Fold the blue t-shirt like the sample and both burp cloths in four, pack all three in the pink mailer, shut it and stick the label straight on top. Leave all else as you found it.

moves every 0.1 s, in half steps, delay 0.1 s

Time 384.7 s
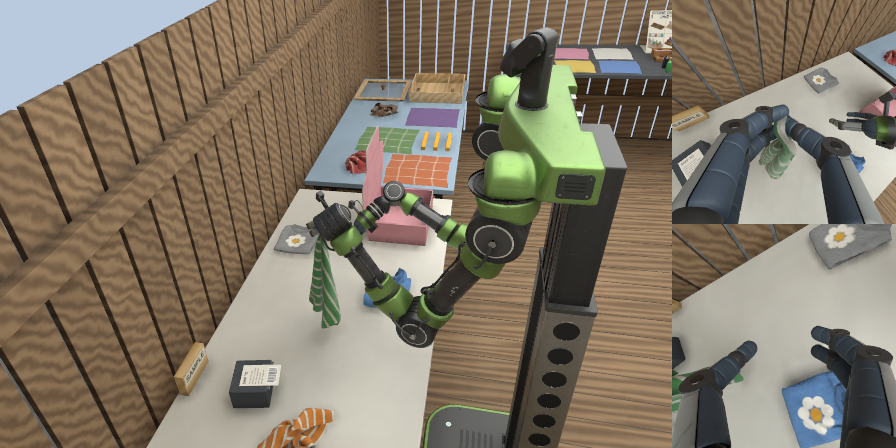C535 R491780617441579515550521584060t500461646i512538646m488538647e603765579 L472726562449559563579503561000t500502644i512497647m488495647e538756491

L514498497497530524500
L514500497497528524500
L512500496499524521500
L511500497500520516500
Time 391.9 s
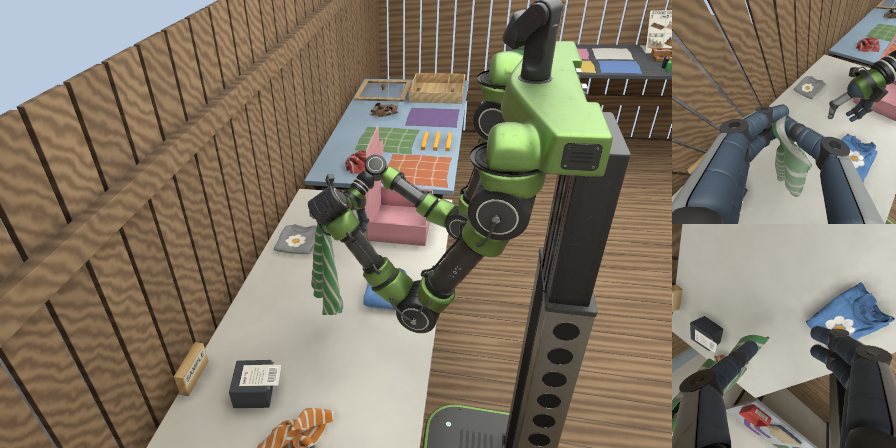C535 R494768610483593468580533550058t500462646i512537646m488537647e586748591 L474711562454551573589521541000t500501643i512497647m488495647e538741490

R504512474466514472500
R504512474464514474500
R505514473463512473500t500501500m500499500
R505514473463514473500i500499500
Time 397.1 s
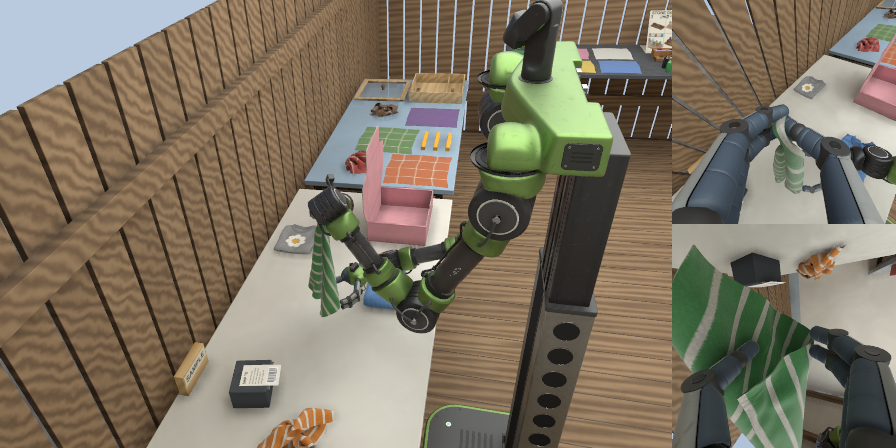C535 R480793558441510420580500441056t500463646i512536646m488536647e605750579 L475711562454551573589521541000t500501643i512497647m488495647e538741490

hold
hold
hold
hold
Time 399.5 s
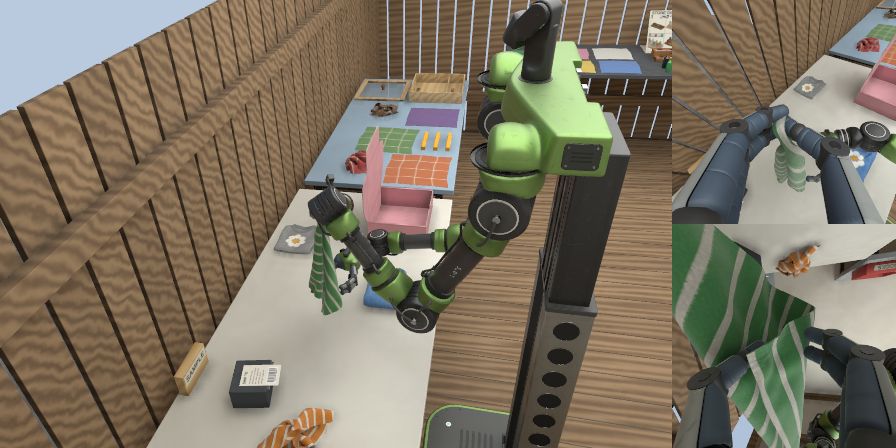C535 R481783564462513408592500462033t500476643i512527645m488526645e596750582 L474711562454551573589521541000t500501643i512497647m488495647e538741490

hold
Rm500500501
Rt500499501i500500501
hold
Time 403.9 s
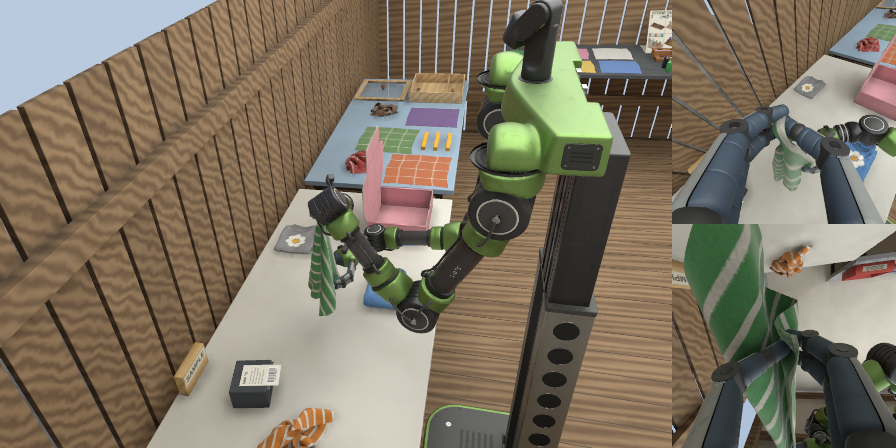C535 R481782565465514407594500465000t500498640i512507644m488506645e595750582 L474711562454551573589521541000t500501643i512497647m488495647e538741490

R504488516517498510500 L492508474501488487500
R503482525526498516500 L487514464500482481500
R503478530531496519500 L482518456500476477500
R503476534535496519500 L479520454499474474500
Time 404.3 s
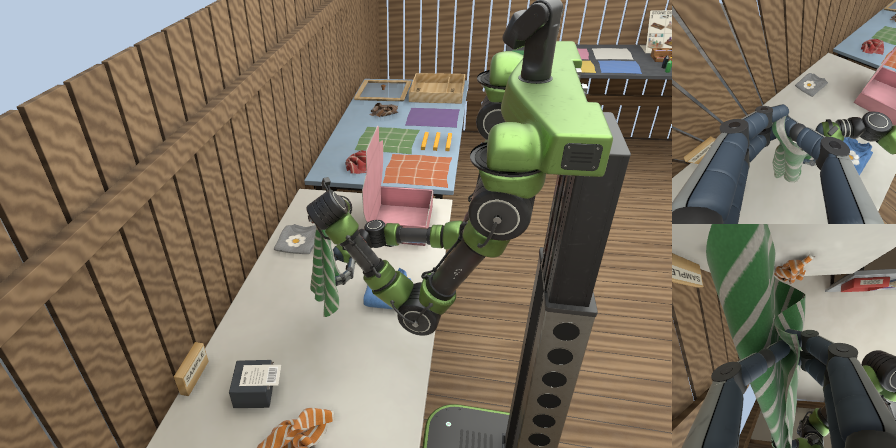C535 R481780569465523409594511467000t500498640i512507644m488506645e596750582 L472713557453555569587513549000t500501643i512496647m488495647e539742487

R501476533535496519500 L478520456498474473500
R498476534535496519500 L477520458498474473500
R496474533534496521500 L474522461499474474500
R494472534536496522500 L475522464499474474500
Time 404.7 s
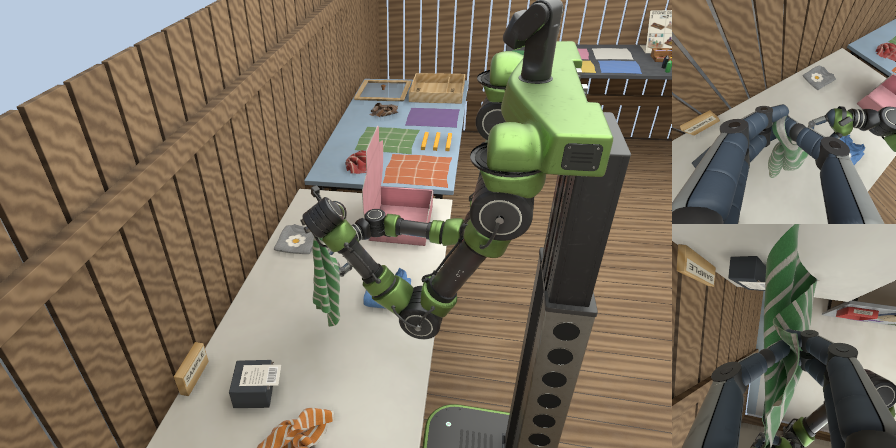C535 R481777574464537414592528473000t500498640i512507644m488506645e596750583 L468717550453563562579500561000t500500643i512496647m488496647e539742485

R495472532536496517500 L476524467499472474500
R494470534537496513500i500486494 L475522468498470476500
R492468533537496508500 L474524470497466477500
R486466534536498506500 L471524471497466477500
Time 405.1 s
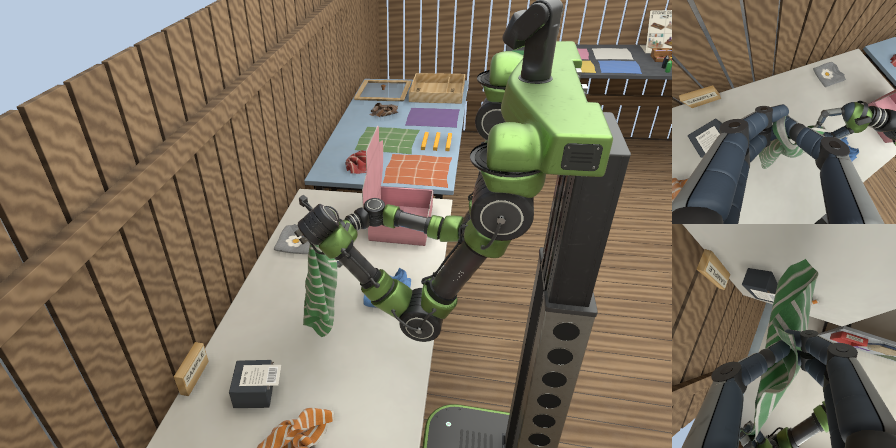C535 R479772580462551423590541483000t500498640i512507644m488506645e595750584 L463721544453570553567489573000t500500643i512496647m488496647e539742484

R485466533537498504500t500514493 L469526474496464479500
R482464534537498504500 L466526475498464480500
R480464532538498502500 L465528476498464480500
R478462533538498502500t500514492i500486493m500484492 L464528478498466480500
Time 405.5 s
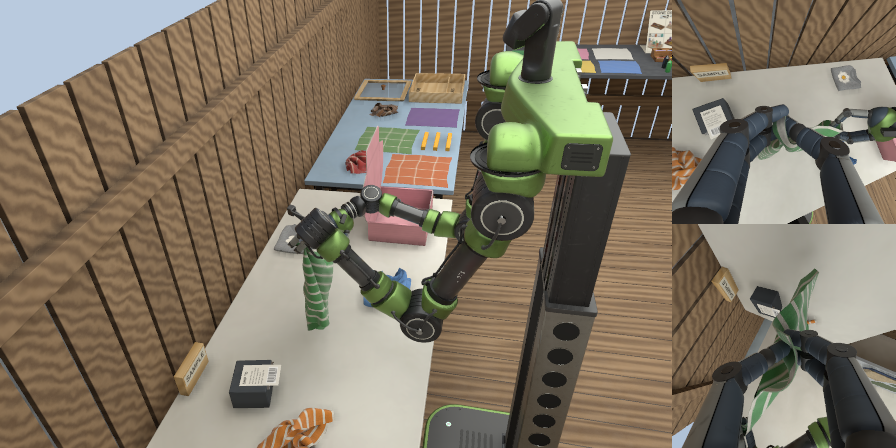C535 R476767586461565435589546493000t500498641i512507644m488507645e591750585 L458726540452577543549483585000t500500643i512496647m488496647e539742483

R476462532538498502500i500485493 L463528480496466479500
R476462532537498504500 L464528483496466479500
R474462531537498504500 L464528485496464479500
R472462527537498504500 L465528488498464480500
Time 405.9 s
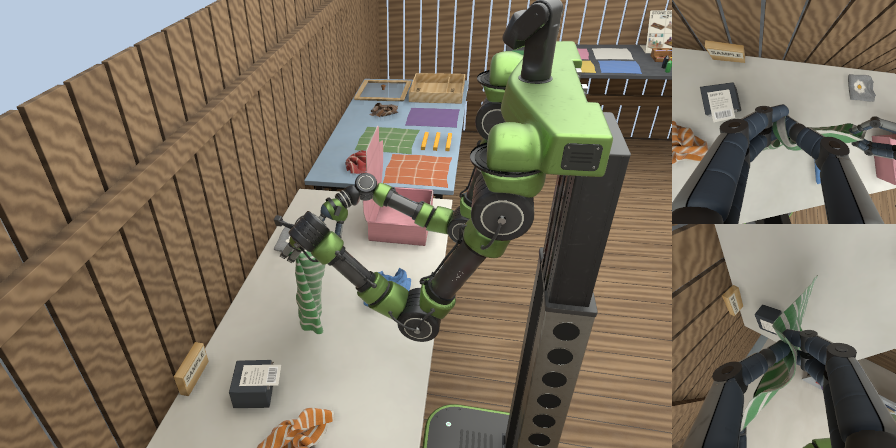C535 R472762591461576448588548503000t500498641i512506644m488506645e587749587 L452730537454582533532480593000t500500643i512496647m488497647e537742483

R472464523538498502500 L467528492499466483500
R470466519539500501500 L469530493498468485500
R470468519540502499500 L471532494498468487500
R466468517542504497500 L471532494499470490500
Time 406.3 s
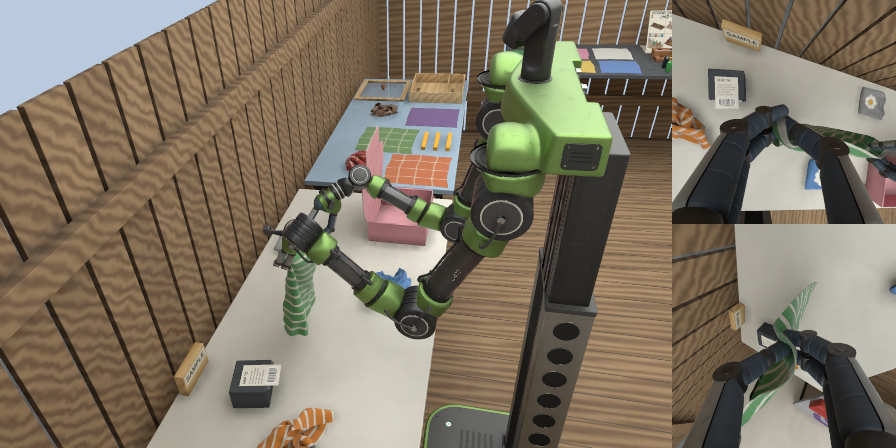C535 R466756596460586468587546515000t500498641i512506644m488506645e580747588 L446736535458588523509479597000t500500643i512496647m488497647e535741485

R466468517540504496500 L471532494501470491500
R465466516541504494500 L472532497500472493500
R463468515541504494500 L473534498500472493500
R461468514541506494500 L474534501500472493500
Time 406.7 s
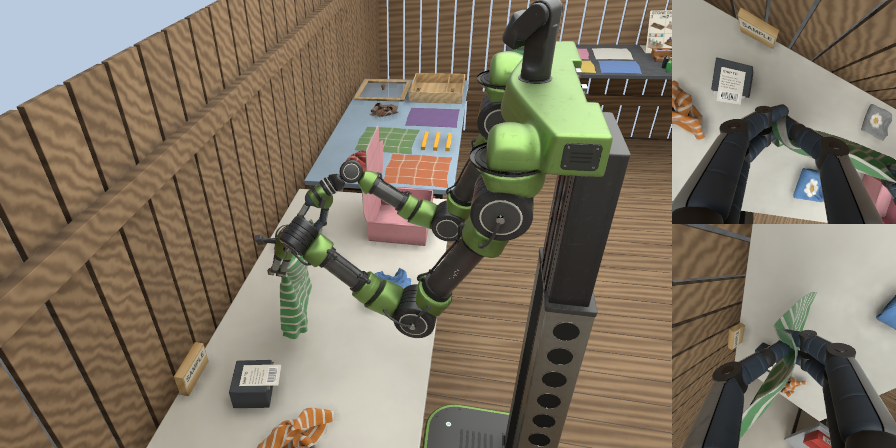C535 R460752600462592490589539524000t500498641i512506644m488506645e572745588 L441742535459590516492479597000t500500643i512496647m488497647e535740486

R465472511537506497500 L477530500499474495500
R471476508530504497500 L480524502500480496500
R481484505520502498500 L487516502499486497500
hold
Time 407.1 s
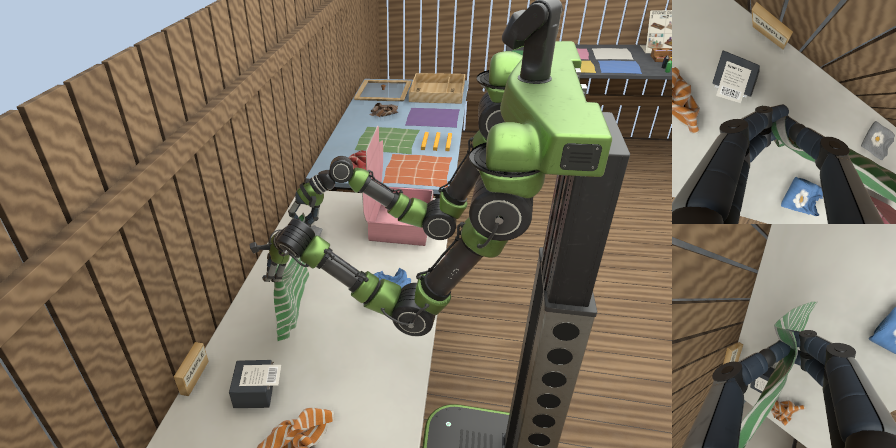C535 R454748602464593507590533528000t500498641i512505644m488506645e565742587 L437747535461591511479480596000t500500643i512496647m488497647e535740487

hold
R502498501502500501500
hold
R503498499
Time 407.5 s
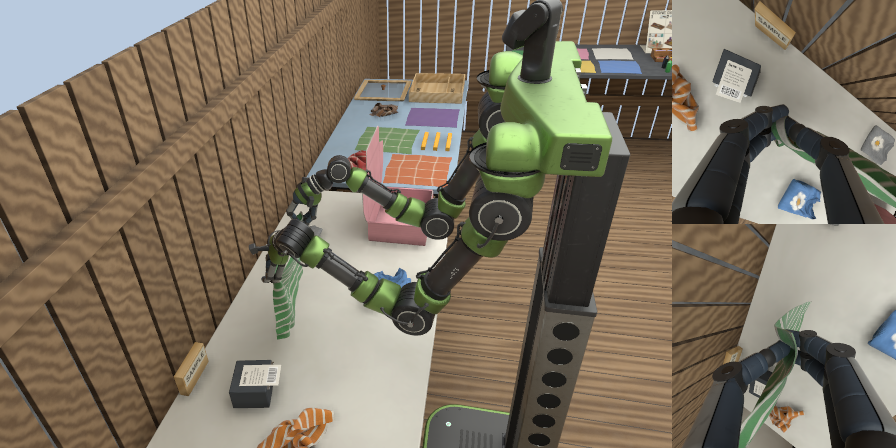C535 R454747602464593509590532529000t500498641i512505644m488506645e565742587 L436747535461591510477480595000t500500643i512496647m488497647e535740487

hold
hold
hold
hold
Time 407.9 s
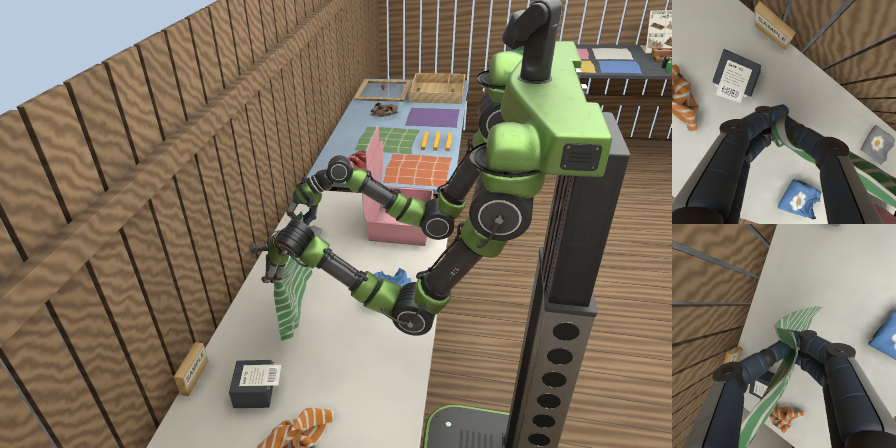C535 R454747602464593509590533529000t500498641i512505644m488506645e565742587 L436747535461591510477480595000t500500643i512496647m488497647e535740487

hold
hold
hold
hold
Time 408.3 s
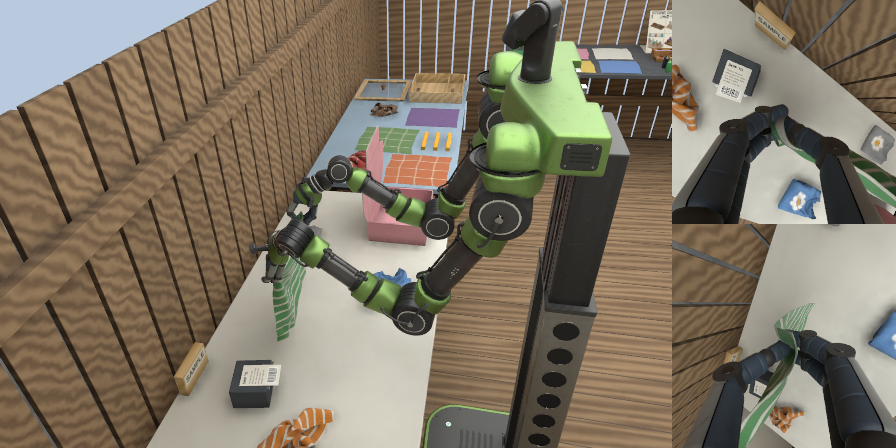C535 R454747602464593509590533529000t500498641i512505644m488506645e565742587 L436747535461591510477480595000t500500643i512496647m488497647e535740487

hold
hold
hold
hold
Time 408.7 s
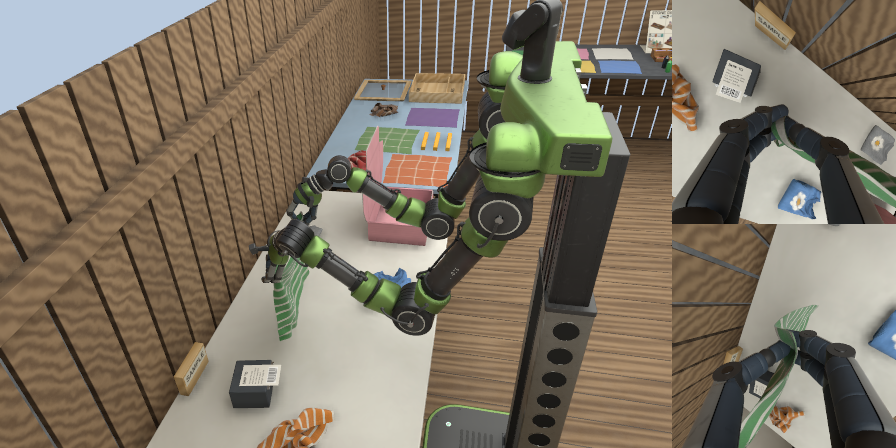C535 R454747602464593509590533528000t500498641i512505644m488506645e565742587 L436747535461591510477480595000t500500643i512496647m488497647e535740487

hold
hold
hold
hold
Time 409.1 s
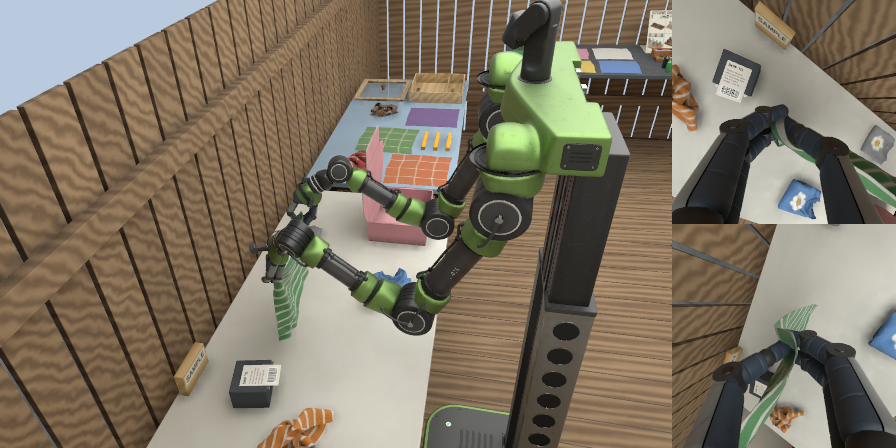C535 R454747602464593509590533528000t500498641i512505644m488506645e565742587 L436747535461591510477480595000t500500643i512496647m488497647e535740487

hold
hold
hold
hold
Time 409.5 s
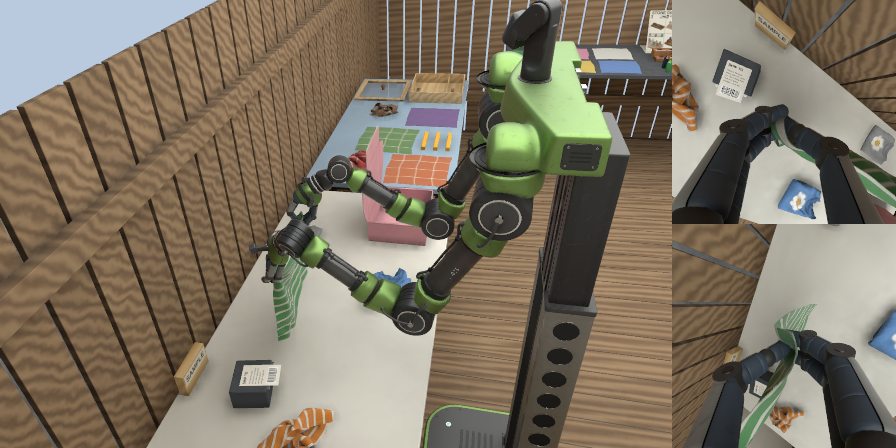C535 R454747602464593509590533528000t500498641i512505644m488506645e565742587 L436747535461591510477480595000t500500643i512496647m488497647e535740487

hold
hold
hold
hold
hold
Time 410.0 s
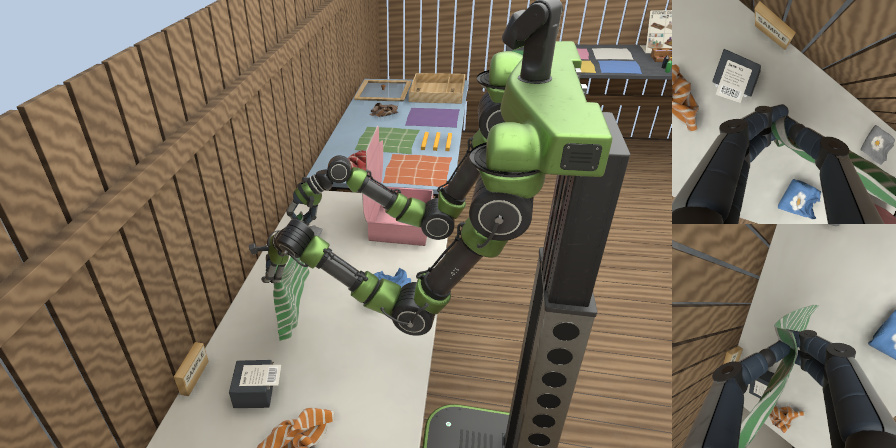C535 R454747602464593509590533528000t500498641i512505644m488506645e565742587 L436747535461591510477480595000t500500643i512496647m488497647e535740487

hold
hold
hold
hold
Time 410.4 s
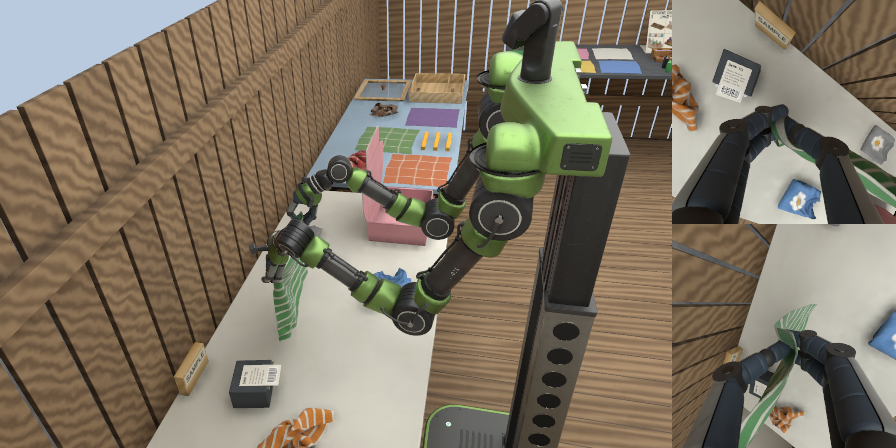C535 R454747602464593509590533529000t500498641i512505644m488506645e565742587 L436747535461591510477480595000t500500643i512496647m488497647e535740487

hold
hold
hold
hold
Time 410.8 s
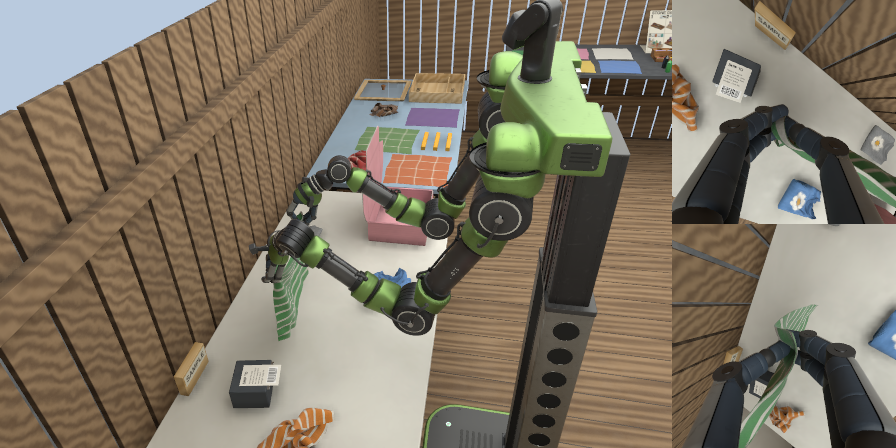C535 R454747602464593509590533528000t500498641i512505644m488506645e565742587 L436747535461591510477480595000t500500643i512496647m488497647e535740487

R503500499 L503502499
R503512499e497510501 L503512499e498512499
R503530499e497528501 L503530499e498530499
R503546499e497544501 L503544499e498546499
R501550498e495552501 L503550499e497552501
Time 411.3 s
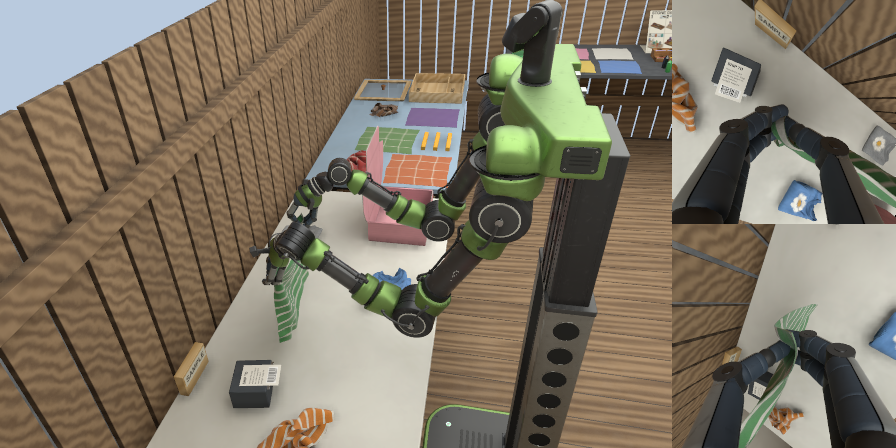C535 R454752602464593509590533529000t500498641i512505644m488506645e565746587 L437752535461591510477480595000t500500643i512496647m488497647e535744487

R500542500e495546501 L503542499e497546501
R501526498 L503526499
R503510499
hold
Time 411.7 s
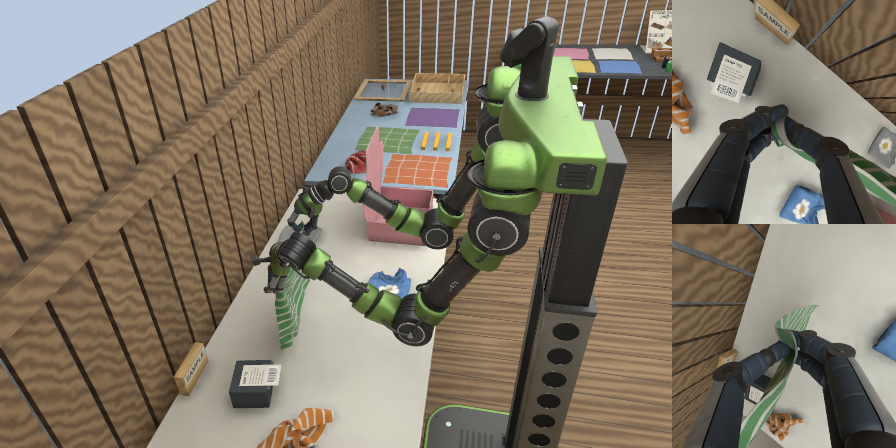C535 R453757602464593509590533528000t500498641i512505644m488506645e565752587 L436757535461591510477480595000t500500643i512496647m488497647e535750487

hold
hold
hold
hold
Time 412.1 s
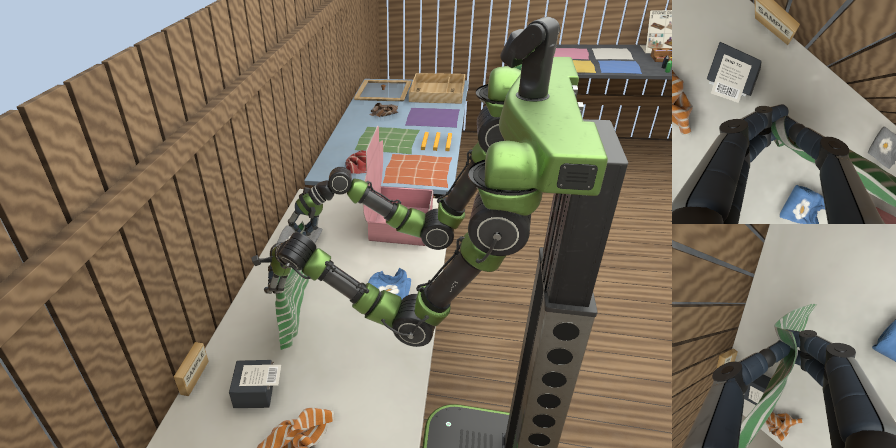C535 R454757602464593509590533529000t500498641i512505644m488506645e565752587 L437757535461591510477480595000t500500643i512496647m488497647e535750487

hold
R516498496 L515498495502500501500
R531498491 L531498491
R553498486501500503500 L553498486
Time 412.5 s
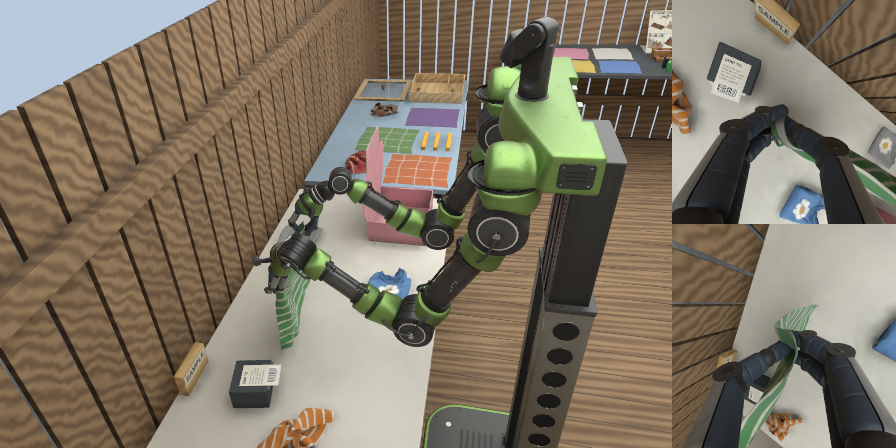C535 R455758602464593509590533528000t500498641i512505644m488506645e567753587 L438757534460591510477479595000t500500643i512496647m488497647e537751486

R568498480 L568498480501498503500
R576498478502500504500 L576500478502498504500
R576498478 L576500478502498504500
R572500481501500503500 L572500481502498504500
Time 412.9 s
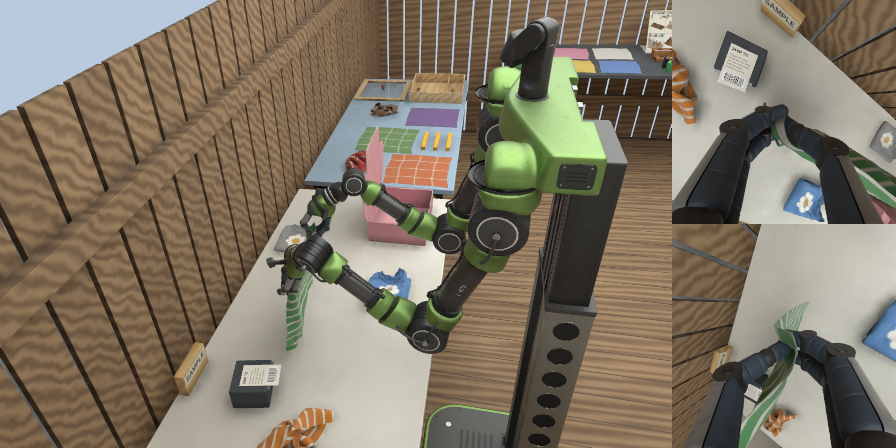C535 R467757599462592510589534529000t500498641i512505644m488506645e577756585 L449757531459590511477478595000t500500643i512496647m488497647e547755483

R567500482501500503500 L567500482
R563502482501500503500 L563500482501498503500
R560500482501500503500 L560500482501498503500
R559500484501500503500 L559502484502498504500
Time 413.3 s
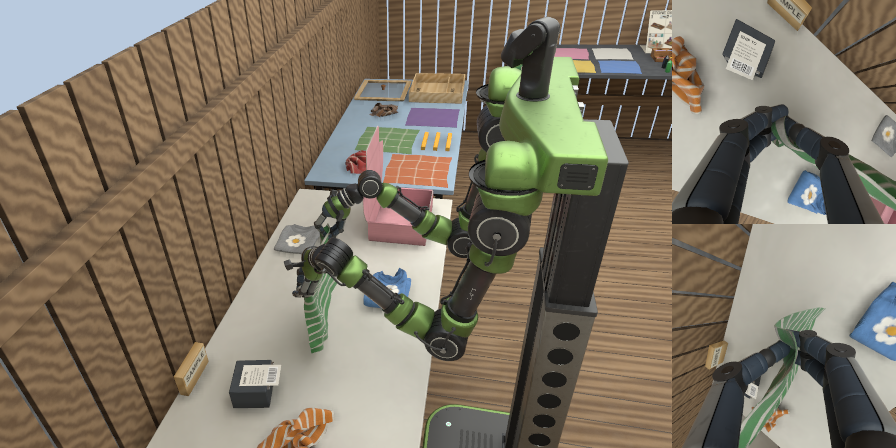C535 R477758596460591510589536529000t500498641i512505644m488506645e587759582 L460757529457589511476477594000t500500643i512496647m488497647e556758480

R556500485502500504500 L556502485
R553500486502500504500 L553502486502498504500
R548504487501500503500 L548504487
R542520488 L542518488
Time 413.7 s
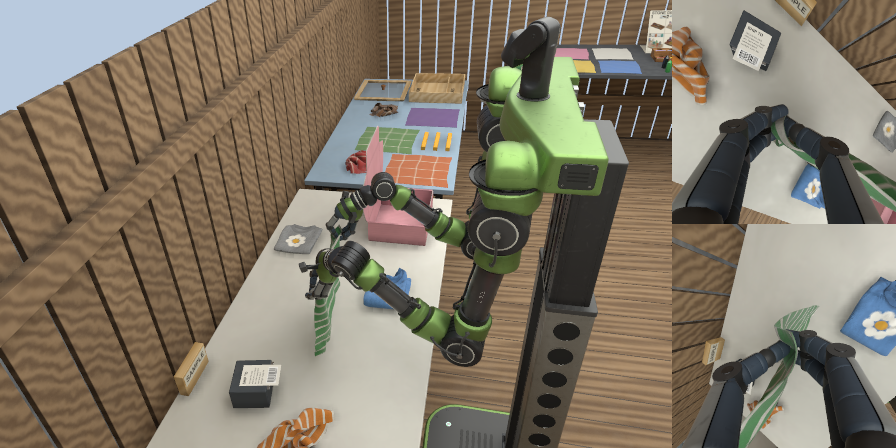C535 R486758594458590511588537529000t500498641i512505644m488506645e597760581 L469758526455588512476475594000t500500643i512496647m488496647e566759477

R536536491 L537534490
R520546494 L520546494
R503546499499500497500 L503548499499498497500
R484544504 L482546506500498496500
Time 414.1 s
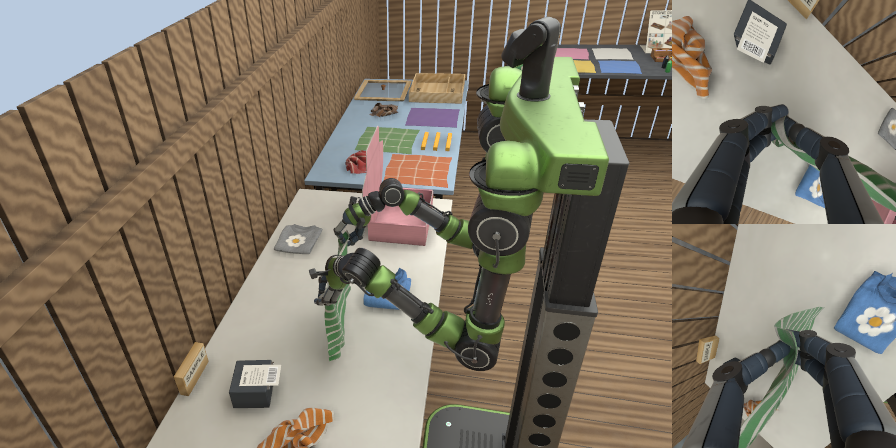C535 R490764593458590511588537529000t500498641i512505644m488506645e604760580 L473764525455588512475475594000t500500643i512496647m488496647e573760474

R469544509 L469544509500498496500
R455542512499500497500 L456542511500498496500
R450540514499500497500 L451540512500498496500
R444538515499500495500 L444538515500498496500
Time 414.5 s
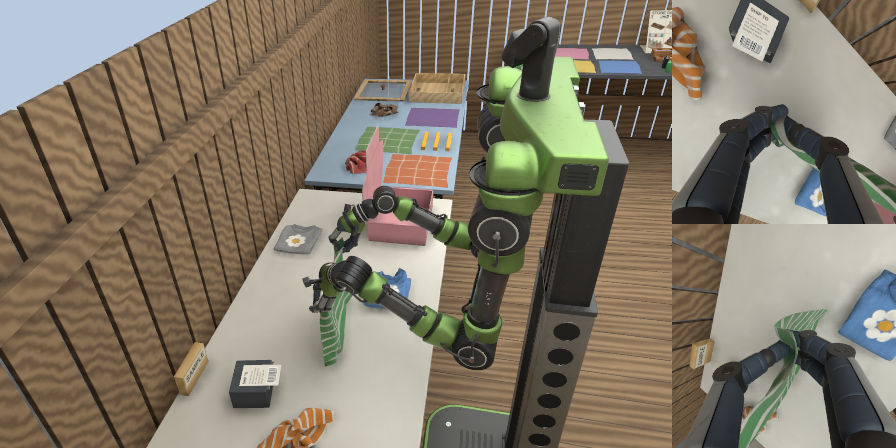C535 R483772594460591510589536529000t500498641i512505644m488506645e600760580 L466772527457590511474476593000t500500643i512496647m488497647e568760475

R443538517 L441538516
R441538516 L441536516499498497500
R441538516499500497500 L441538516499498497500
R444538515499500497500 L444538515500498496500
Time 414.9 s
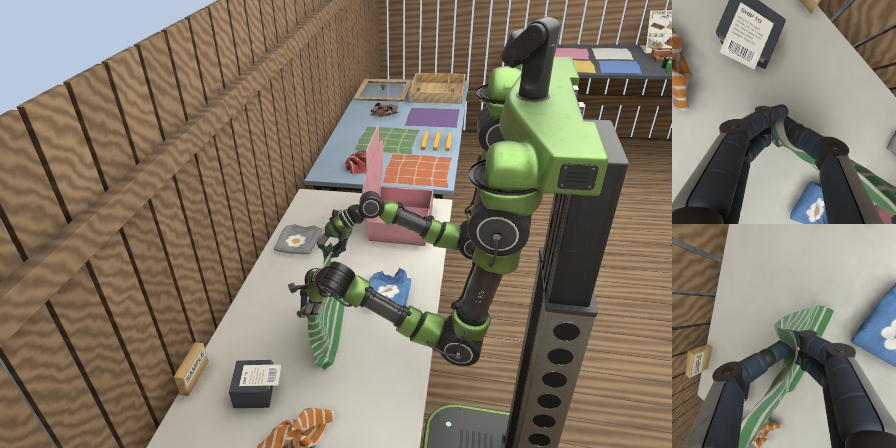C535 R473778597462592510590534529000t500498641i512505644m488506645e591759582 L456778530459591510472477593000t500500643i512496647m488497647e560759478

R448538516499500497500 L450540514500498496500
R452540513499500497500 L452538513500498496500
R455540512499500497500 L453540511500498496500
R453540511 L453540511500498496500
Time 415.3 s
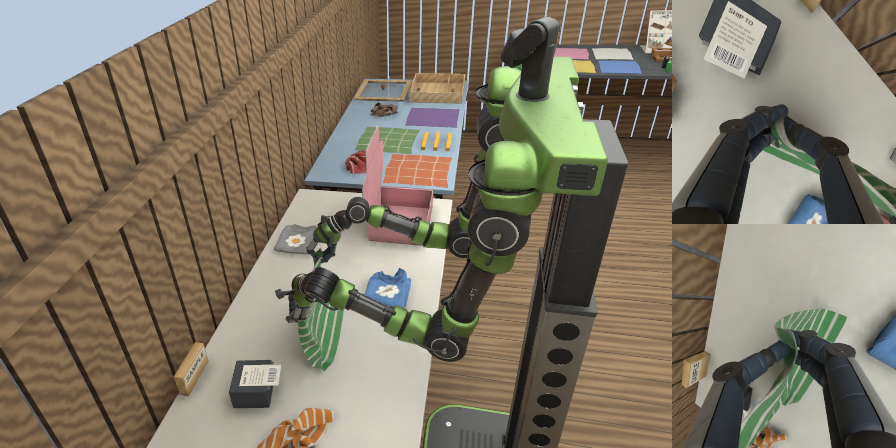C535 R464785599464593509590532528000t500498641i512505644m488506645e583758583 L447785532462592510470478593000t500500643i512496647m488497647e553757481

R455540512499500497500 L453540511500498496500
R455540512 L455540512500498496500
R455538512 L455540512500498496500
R455540512 L455538512500496496500
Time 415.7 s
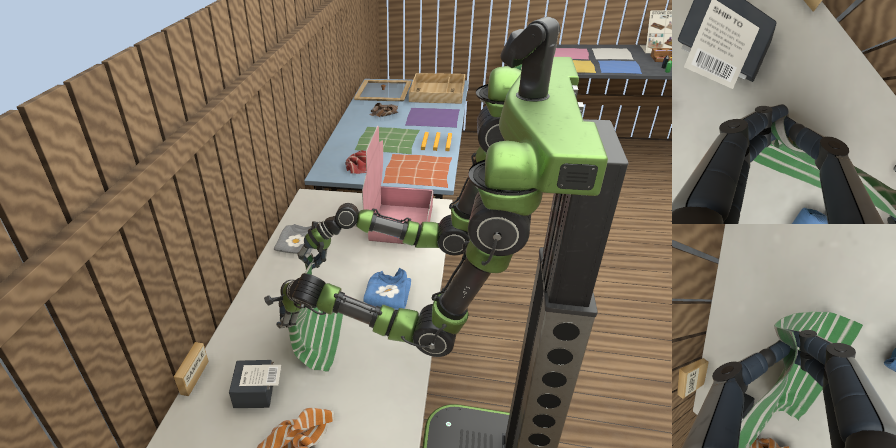C535 R456792601466594509591530528000t500498641i512505644m488506645e576756585 L439792534465593510469479593000t500500643i512496647m488497647e546755483

R456538511499500497500 L455538512
R462532509 L463532510499498497500
R471526508 L471526508499498497500
R484514504 L484514504
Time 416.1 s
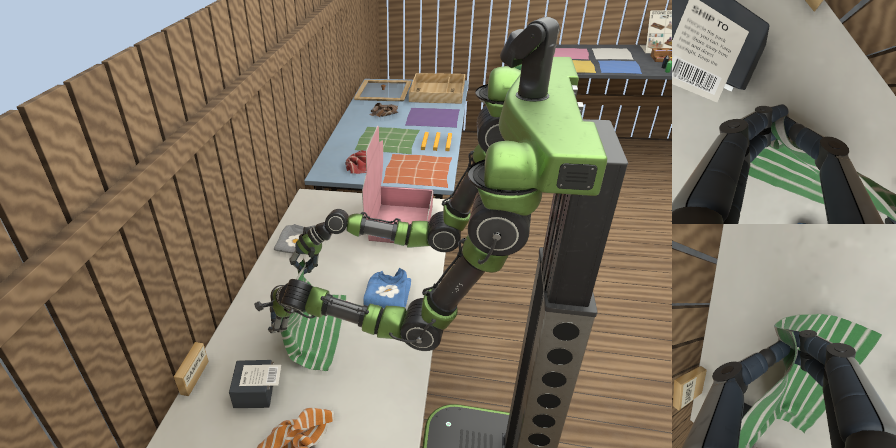C535 R450798603467594508591529528000t500498641i512505644m488506645e570754586 L433798536466594509467479592000t500500643i512496647m488497647e540752485

hold
R500500500
hold
hold
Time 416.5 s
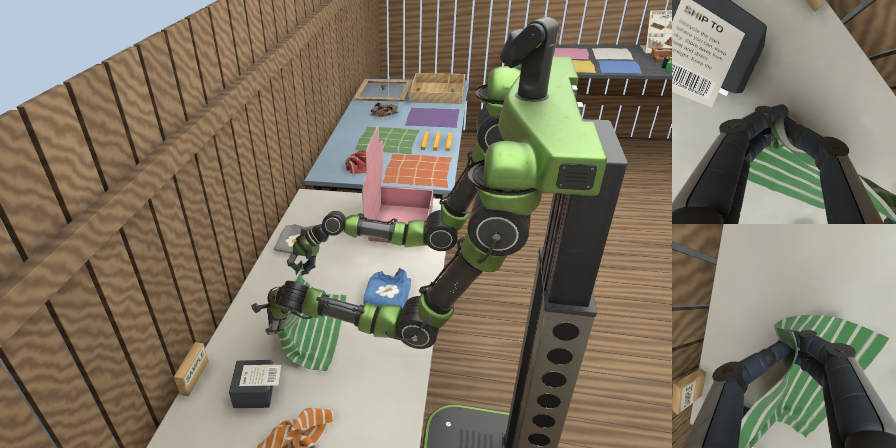C535 R448799603467594508591529528000t500498641i512505644m488506645e568753587 L431799536467594509466480592000t500500643i512496647m488497647e538751486

hold
hold
L500498500
L499498502
hold
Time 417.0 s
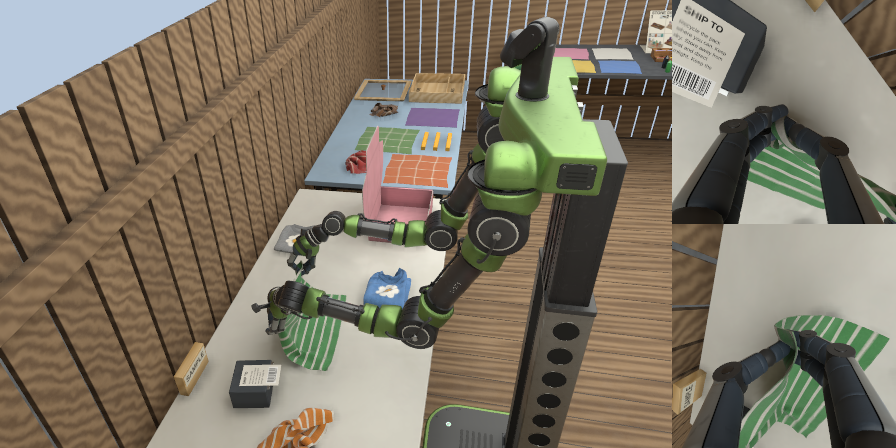C535 R448799603467594508591529528000t500498641i512505644m488506645e568753587 L431799536467594509466480592000t500500643i512496647m488497647e537751486

hold
hold
hold
hold
hold
hold
hold
hold
hold
hold
hold
hold
L503498499
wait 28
R496508502 L503510502
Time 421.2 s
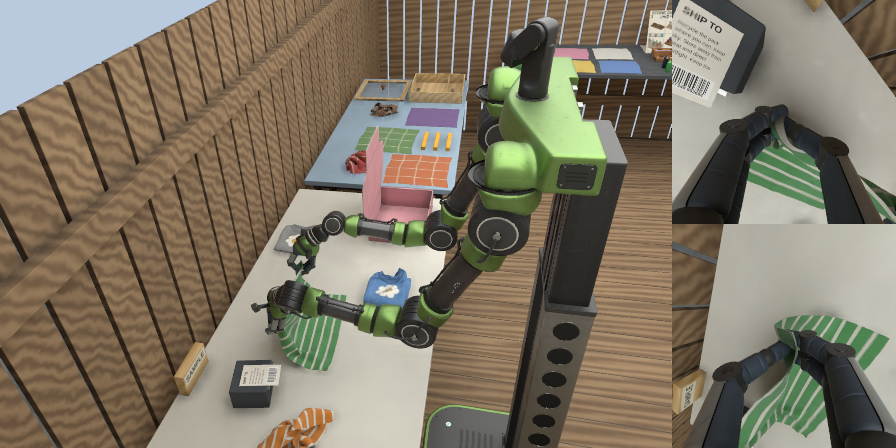C535 R448799603467594508591529528000t500498641i512505644m488506645e568753587 L431799536467594509466480592000t500500643i512496647m488497647e537751486

R489520507500502500500 L505522503501498498500
R481536512498504499500 L506536506499498497500
R480546514498504496500 L508546507500498496500
R483548516 L508546507500496496500
